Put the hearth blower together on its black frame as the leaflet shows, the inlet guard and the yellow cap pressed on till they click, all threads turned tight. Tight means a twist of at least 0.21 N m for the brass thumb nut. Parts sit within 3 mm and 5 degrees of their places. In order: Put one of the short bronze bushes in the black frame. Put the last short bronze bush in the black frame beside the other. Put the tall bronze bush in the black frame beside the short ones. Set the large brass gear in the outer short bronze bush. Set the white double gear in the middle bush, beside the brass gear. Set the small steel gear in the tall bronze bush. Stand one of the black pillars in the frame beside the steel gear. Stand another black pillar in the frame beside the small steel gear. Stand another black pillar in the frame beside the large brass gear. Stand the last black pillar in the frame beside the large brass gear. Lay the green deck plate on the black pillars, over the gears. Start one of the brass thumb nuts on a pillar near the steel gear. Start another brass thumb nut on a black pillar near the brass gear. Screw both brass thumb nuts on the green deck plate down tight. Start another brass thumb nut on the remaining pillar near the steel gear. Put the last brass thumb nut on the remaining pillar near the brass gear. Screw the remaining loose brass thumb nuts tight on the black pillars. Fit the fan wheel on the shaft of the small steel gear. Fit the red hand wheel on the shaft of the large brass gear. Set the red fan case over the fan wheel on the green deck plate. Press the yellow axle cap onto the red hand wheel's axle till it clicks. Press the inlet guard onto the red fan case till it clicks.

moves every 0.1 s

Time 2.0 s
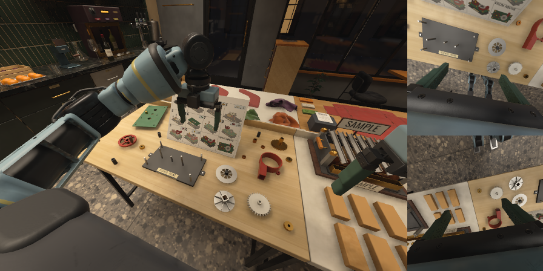C542 R572559273500600499407501536110e627539233 L495572343500600500593500464110e428548323

R500499500
B501501501
B505504504
L500499501 B511510508
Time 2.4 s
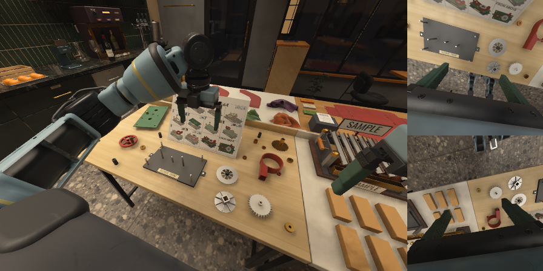C542 R572559273500600499407500536110e627539233 L495571343500600500593500464110e429548323

B519517514
B525523519
B531528523
B535532526
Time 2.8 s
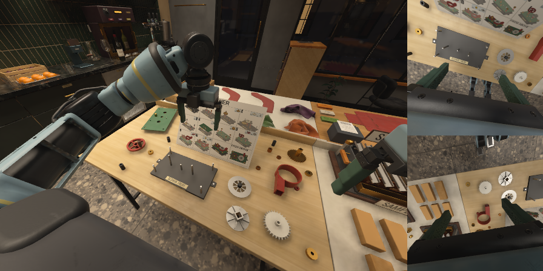C542 R572559273500600499407501536110e627539233 L495571343500600500593500464110e428548323

B538535529
B538536530
B538536530
B538535529
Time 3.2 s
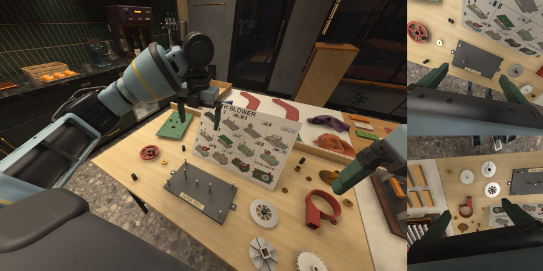C542 R572559273500600499407501536110e629539229 L495571343500600500593500464110e431548321

B536533527
B532529525
B527524521
B521519516
